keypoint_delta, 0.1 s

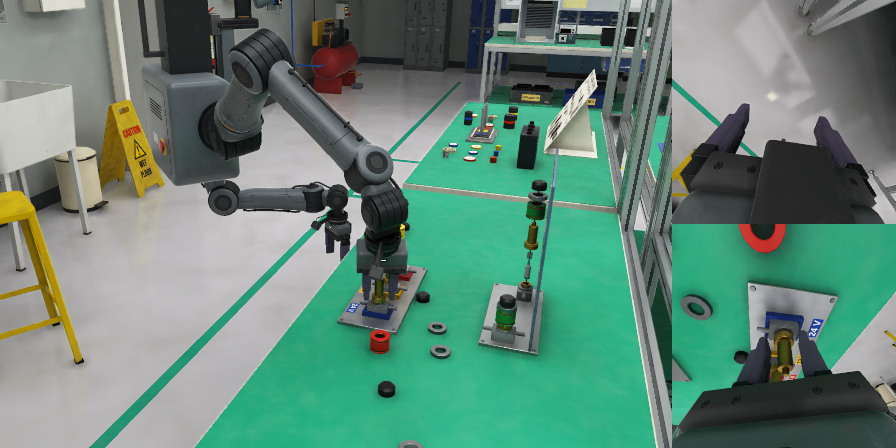R 89 609 1101, 0 96 28, -100 0 0, 40. L 7 903 1883, 0 100 0, 46 0 -89, 94. Base. Camera 1468, 0 39 92, 100 0 0

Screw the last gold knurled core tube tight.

R500499519500507466500507466 L500500500
